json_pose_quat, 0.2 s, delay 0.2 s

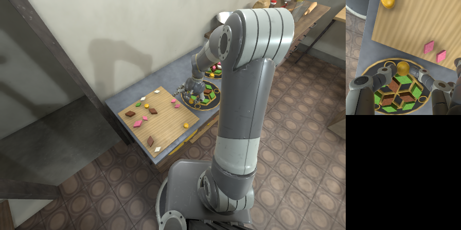R 571 79 95, 2 4 -100, 43 90 4, 25, tips 0 -26 176, 30 113 166, 0 23 178, -30 113 166. Camera 9 161 783, 53 4 -84, 7 -100 0
{"arm": {"position": [0.571, 0.079, 0.095], "rotation": [0.005, 0.219, 0.975, 0.021], "gripper": 0.025, "thumb": [0.000, -0.026, 0.176], "index": [0.030, 0.113, 0.166], "middle": [0.000, 0.023, 0.178], "ring": [-0.030, 0.113, 0.166]}}

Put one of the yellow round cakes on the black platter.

{"arm": {"position": [0.582, 0.029, 0.072], "rotation": [0.005, 0.223, 0.975, 0.021], "gripper": 0.011, "thumb": [0.000, -0.023, 0.175], "middle": [0.000, 0.017, 0.177]}}
